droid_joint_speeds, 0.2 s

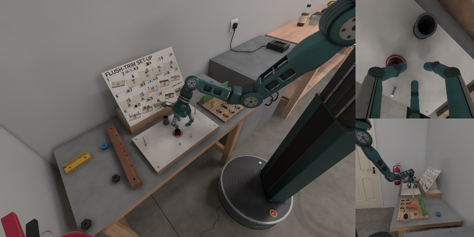R joints 11 25 78 34 -81 116, 566 -36 44, 6 -4 -100, -60 -80 0, 44, tips 0 -29 152, 27 16 153, -27 16 152. Torso joints 749. Base. Camera 489 555 709, 11 -68 -72, -99 -11 -5

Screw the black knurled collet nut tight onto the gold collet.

[0.00, 0.01, -0.02, 0.00, 0.01, -0.01, 0.67, 0.000, -0.006, 0.003, 0.000, 0.000, 0.000, 0.000, 0.000, 0.000, 0.000, 0.000, 0.000, 0.00]
